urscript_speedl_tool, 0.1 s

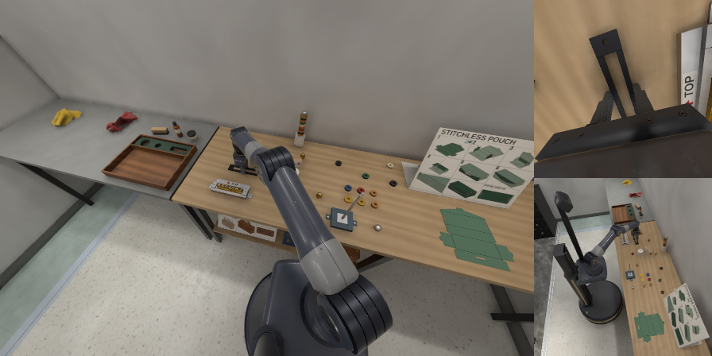R -117 730 605, 0 100 0, -25 0 -97, 38. Base. Camera 745, 0 80 60, 100 0 0

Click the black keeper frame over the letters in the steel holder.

speedl(in_tool([0.000, 0.000, 0.000, 0.00, 0.00, 0.00]), a=5)
rq_move(255)
set_base([0.000, 0.000, 0.00])
